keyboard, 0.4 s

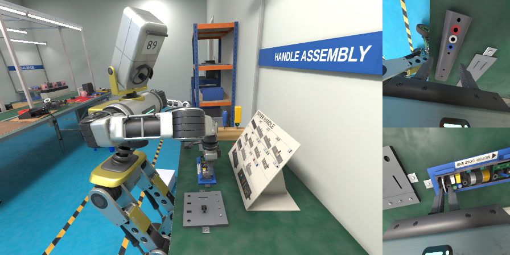R 66 477 694, 0 100 0, 0 0 100, 11. L -43 481 1111, 0 97 -24, 100 0 -2, 62. Base. Camera 524, -2 35 94, 100 4 0

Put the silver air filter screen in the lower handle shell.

R> r7 z6
